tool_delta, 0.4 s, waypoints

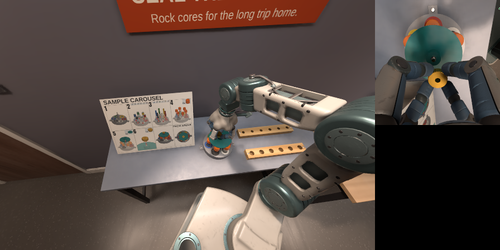R 146 564 344, 0 100 0, -65 0 -76, 26, tips 0 -22 156, 22 0 157, 0 23 156, -22 0 157. Base. Head 31 55. Camera 715, 0 82 57, 100 0 0

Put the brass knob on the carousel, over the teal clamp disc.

R509481507500500495485t500511495i480500490m500482490r520500490 B500500500
